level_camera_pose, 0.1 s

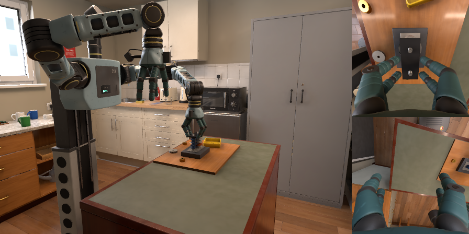R -67 54 701, 0 100 0, 27 0 96, 112, tips 19 -66 131, 19 66 131, -19 66 131, -19 -66 131. L 86 277 1077, 0 100 0, 87 0 -50, 38, tips 18 27 131, 19 -28 131, -19 -28 131, -19 28 131. Base. Camera 1253, 0 18 98, 100 1 0
R483513425500600500527500596112t500500500i500500500m500500500r500500500 L522569519500600500587500450038t500500500i500500500m500500500r500500500 B500500500

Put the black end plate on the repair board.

L522569519500600500587500450029t500497500i500503500m500507500r500493500
